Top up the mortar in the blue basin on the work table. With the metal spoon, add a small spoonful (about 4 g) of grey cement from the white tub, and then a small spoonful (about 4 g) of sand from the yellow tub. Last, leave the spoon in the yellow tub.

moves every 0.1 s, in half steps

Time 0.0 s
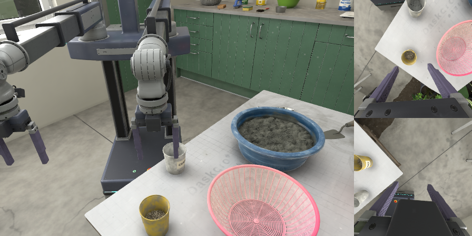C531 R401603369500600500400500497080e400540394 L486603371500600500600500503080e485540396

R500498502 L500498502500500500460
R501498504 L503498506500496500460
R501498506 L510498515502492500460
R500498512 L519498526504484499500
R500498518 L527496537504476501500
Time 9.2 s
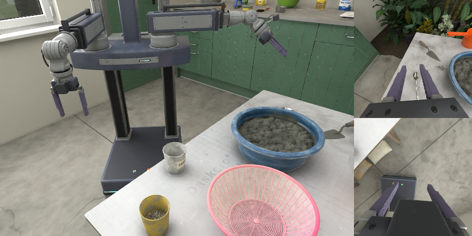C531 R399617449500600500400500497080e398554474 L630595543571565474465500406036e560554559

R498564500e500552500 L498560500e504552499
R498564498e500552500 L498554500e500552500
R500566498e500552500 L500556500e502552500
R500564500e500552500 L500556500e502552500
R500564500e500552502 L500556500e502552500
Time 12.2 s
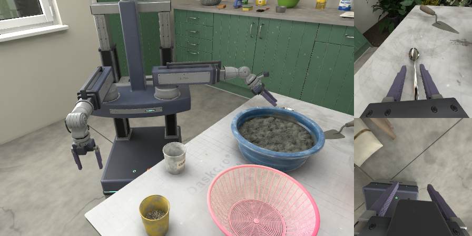C531 R399684449500600500400500497080e398622474 L630662543572564473465500406036e560622559

hold
hold
L504498499500502500500
L506498501500506500500
L494500501
L478500501500504500500
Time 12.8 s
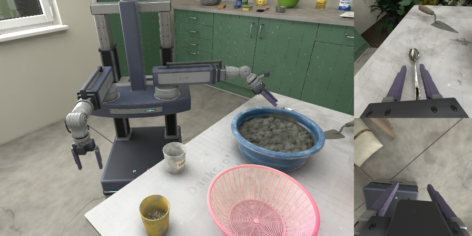C531 R399684449500600500400500497080e398622474 L630662543571564471463500407036e561622560

L476500499
L486500500500502500500
hold
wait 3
R500500498
R500502498 L498500500
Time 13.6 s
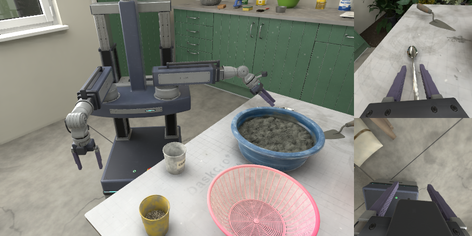C531 R399684449500600500400500497080e398622474 L627662544570565471462500408036e558622560

R500504500 L498502500
R500506500 L500504500
R500506500 L500506500
R500508498 L500506498
R500508500 L498508498
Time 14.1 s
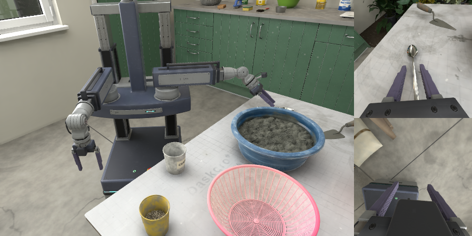C531 R399686449500600500400500497080e398623474 L627664544571564471462500408036e558623561

R500508500 L500508498
R500510500 L500508500
R498510500 L500508500
R498510500 L498510500
R498510500 L498510500
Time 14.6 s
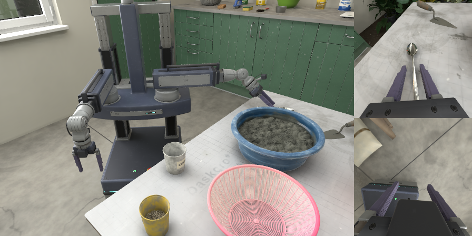C531 R399688449500600500400500497080e398625474 L627666544571564471462500408036e558625561

R500510498 L500510500
R500510498 L500510500
R500510498 L500508500
R500510500 L500508498
R500508500 L500508498
